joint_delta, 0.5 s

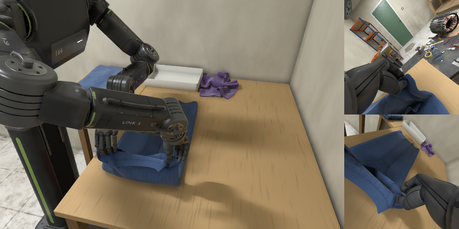R joints 81 44 -108 87 107 -49 -57, 503 -179 110, 0 -20 -98, 1 98 -20, 0, tips 14 37 102, 18 50 106, 3 48 105, -11 43 102, -23 44 92. L joints 45 11 -86 106 45 -47 0, 297 -182 112, 1 -20 -98, 1 98 -20, 0, tips 15 -39 101, 19 -52 106, 4 -50 105, -11 -45 102, -23 -46 91. Torso joints 814. Base. Camera 629 -700 612, -19 82 -54, 97 23 0

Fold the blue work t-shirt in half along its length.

R517412482505435505629500t505532478i499476488m502488494r501499500l500501500 L486623504589525556463500t503471479i497525488m500511494r500501500l500500500
